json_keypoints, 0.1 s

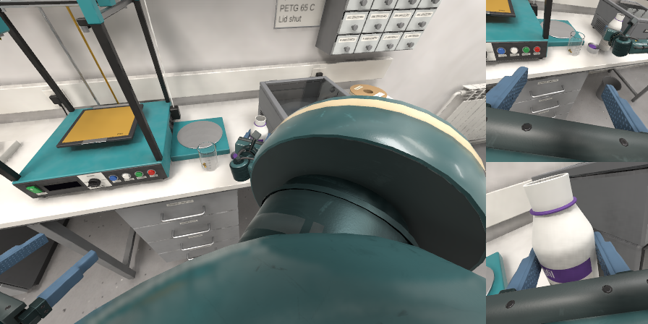R 335 -581 972, 24 -97 -9, -97 -24 -2, 64. L 386 10 1088, 29 -90 -34, -95 -31 0, 100. Camera 73 -67 1415, 38 -58 -72, -84 -55 0
{"right": {"points": [306.2, -464.5, 982.9, 375.7, -570.6, 972.5, 294.0, -590.6, 971.3]}, "left": {"points": [350.5, 117.8, 1128.6, 328.7, -8.2, 1088.5, 442.5, 28.9, 1088.3]}}

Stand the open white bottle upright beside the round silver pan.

{"right": {"points": [307.0, -464.1, 972.3, 371.7, -571.2, 961.5, 299.5, -588.9, 960.3]}, "left": {"points": [350.5, 118.0, 1128.5, 328.6, -8.1, 1088.4, 442.4, 29.1, 1088.2]}}
